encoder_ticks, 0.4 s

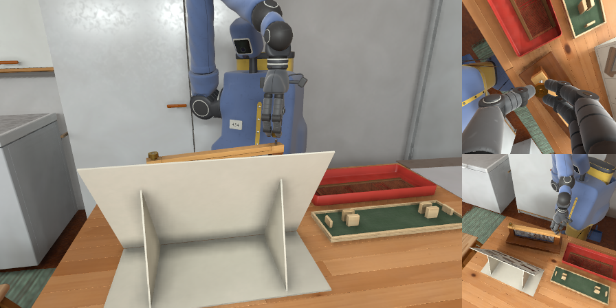R joints 166 -5 -126 113 -15 54 -139, 482 207 1061, 0 -1 -100, 100 0 0, 14, tips 0 -18 176, 15 19 178, -15 18 178. Torso joints 450. Base. Camera 1318 403 1283, -87 -36 -33, -37 93 -2
3933,1991,613,3332,1873,2665,465,14,0,-18,176,15,19,178,-15,18,178,450,0,0,2048

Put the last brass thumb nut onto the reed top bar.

3905,1998,644,3332,1818,2651,450,0,0,-4,170,15,5,173,-15,6,174,450,0,0,2048
